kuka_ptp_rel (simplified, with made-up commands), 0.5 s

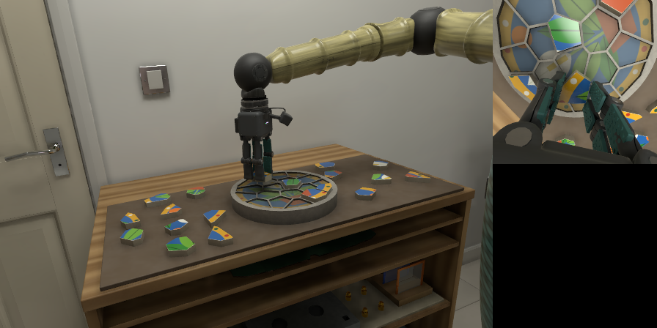R joints 101 30 78 108 97 81 47, 681 2 90, 1 1 -100, -48 88 0, 39. Torso joints 634. Base. Camera 74 440 343, 79 -53 -30, -57 -82 -7

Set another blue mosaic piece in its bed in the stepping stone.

PTP_REL {A1 3.29, A2 12.71, A3 -3.35, A4 12.75, A5 -0.88, A6 -0.58, A7 32.82}
GRIP(30.8)
